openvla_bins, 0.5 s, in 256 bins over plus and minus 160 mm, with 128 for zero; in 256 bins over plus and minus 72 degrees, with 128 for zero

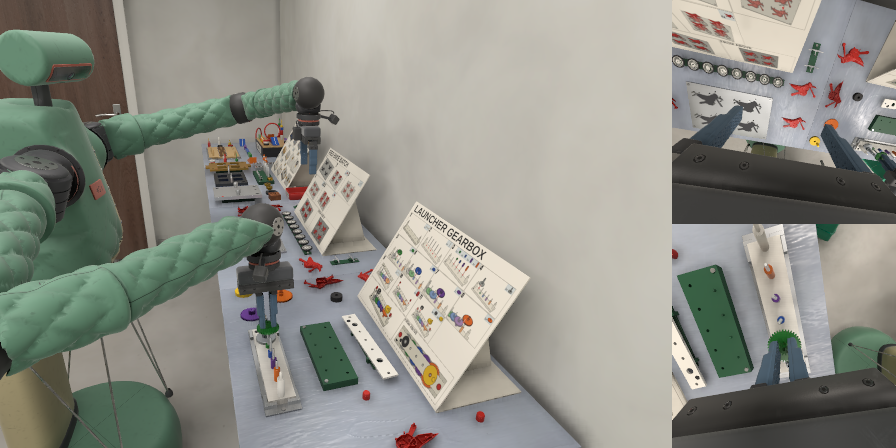R -145 205 906, 2 98 21, -95 9 -29, 12. L -84 -177 1289, -3 93 37, 28 36 -89, 110. Base. Camera 613, 3 -93 -37

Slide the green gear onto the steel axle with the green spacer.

127 132 130 128 128 128 1 128 128 128 128 128 128 255 128 128 128
